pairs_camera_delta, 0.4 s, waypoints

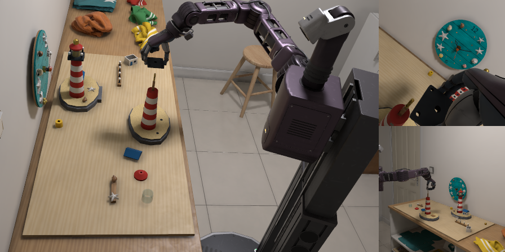R -119 -226 1371, -15 81 56, -98 -4 -22, 53, tips 13 6 105, 19 72 106, 6 72 105, -9 35 47, -18 35 43. Base. Camera 1032, 17 -75 -64

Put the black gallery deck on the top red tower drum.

position x=+2 y=+31 z=-19 rotation rx=+0.7 ry=-4.5 rz=-4.5 grip=-15 thumb thumb_x=-1 thumb_y=+15 thumb_z=-1 index index_x=+0 index_y=-8 index_z=+0 middle middle_x=+0 middle_y=-8 middle_z=-1 ring ring_x=+0 ring_y=+0 ring_z=+0 little little_x=+0 little_y=-1 little_z=+1 | base forward=+0 left=+0 turn_left=+0.0
